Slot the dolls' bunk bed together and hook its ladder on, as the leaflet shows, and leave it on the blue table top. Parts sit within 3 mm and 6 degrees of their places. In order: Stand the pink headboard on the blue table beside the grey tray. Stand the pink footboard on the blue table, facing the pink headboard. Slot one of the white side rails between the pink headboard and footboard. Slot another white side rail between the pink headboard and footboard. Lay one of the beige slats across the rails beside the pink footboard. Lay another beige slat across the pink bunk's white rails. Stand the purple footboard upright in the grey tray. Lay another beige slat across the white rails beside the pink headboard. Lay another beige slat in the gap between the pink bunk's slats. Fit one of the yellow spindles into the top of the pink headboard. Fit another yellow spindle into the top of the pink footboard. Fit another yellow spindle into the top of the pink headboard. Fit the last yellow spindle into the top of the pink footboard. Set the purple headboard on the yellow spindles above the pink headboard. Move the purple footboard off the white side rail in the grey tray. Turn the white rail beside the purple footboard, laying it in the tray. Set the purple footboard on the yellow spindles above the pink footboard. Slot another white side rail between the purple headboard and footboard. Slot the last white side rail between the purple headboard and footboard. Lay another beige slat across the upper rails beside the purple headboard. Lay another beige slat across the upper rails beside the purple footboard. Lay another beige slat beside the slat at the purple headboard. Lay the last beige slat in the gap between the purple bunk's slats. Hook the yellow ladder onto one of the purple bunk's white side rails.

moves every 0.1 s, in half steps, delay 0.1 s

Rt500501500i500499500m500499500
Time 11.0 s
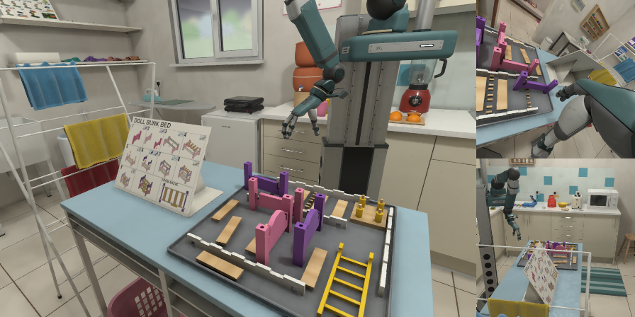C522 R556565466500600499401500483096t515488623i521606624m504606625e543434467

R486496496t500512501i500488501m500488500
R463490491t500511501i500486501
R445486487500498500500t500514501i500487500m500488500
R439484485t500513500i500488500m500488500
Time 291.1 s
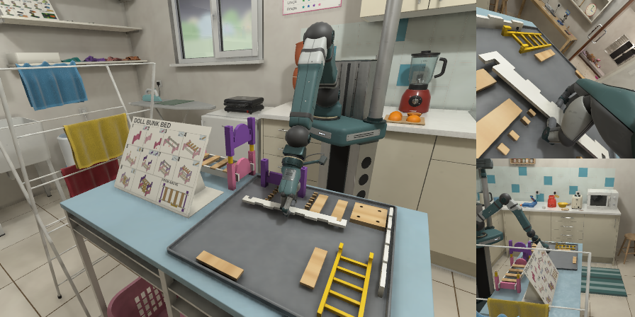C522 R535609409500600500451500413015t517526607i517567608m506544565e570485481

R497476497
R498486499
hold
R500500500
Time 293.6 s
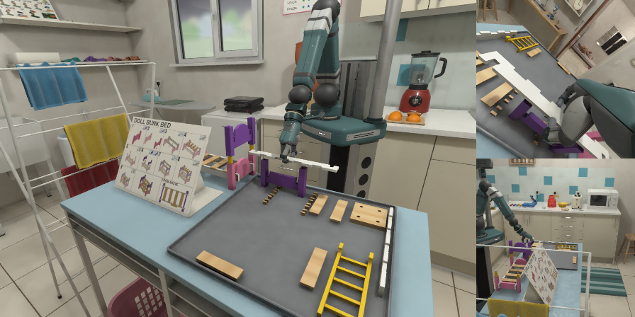C522 R541584446501600501442501419015t517526607i517567608m506544565e585460514

R500514500500500500500
hold
R500502500
hold
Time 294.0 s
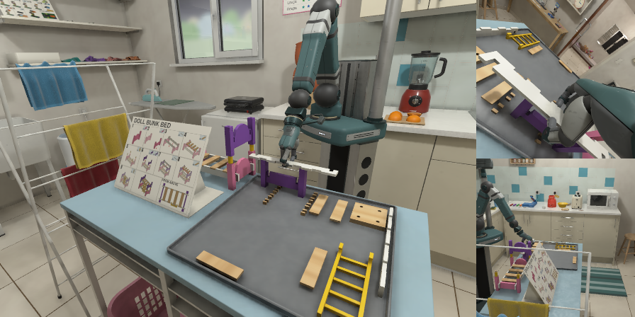C522 R541587446501600502442502419015t517526607i517567608m506544565e583461511

hold
Rt500501499i501496499m500500499
Rt500501500i500499500m500500499
Rt500499500i500501500m500500501
Rt499496501i499503500m500500501
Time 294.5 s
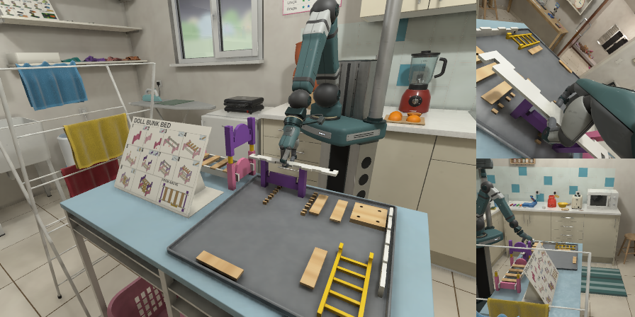C522 R541587446501600502442502419015t518526607i517567608m506544565e583461511

Rt499494501i499505500
Rt498490500i499511499m500499504
Rt498494499i499508499m500500505
Rt500497499m500500506
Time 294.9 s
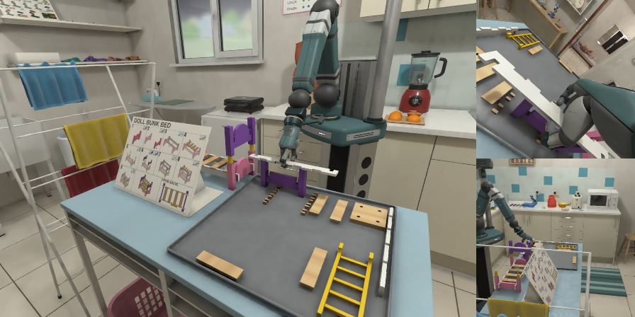C522 R541587446501600502442502419027t516518607i516575608m506544568e583461511

Rm500500505
hold
hold
R499478502m500500501
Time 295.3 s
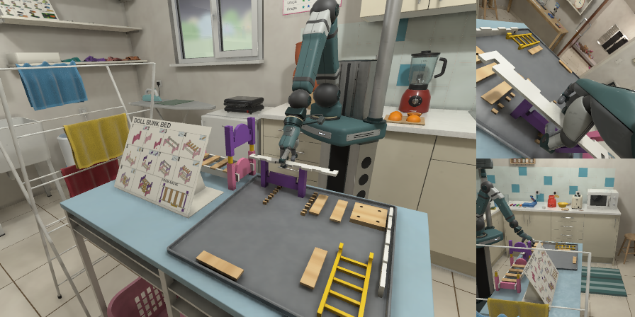C522 R541587446501600502442502419029t516516607i516578607m506544574e583461511

R499456502
R502452501
R500462500
R498478499
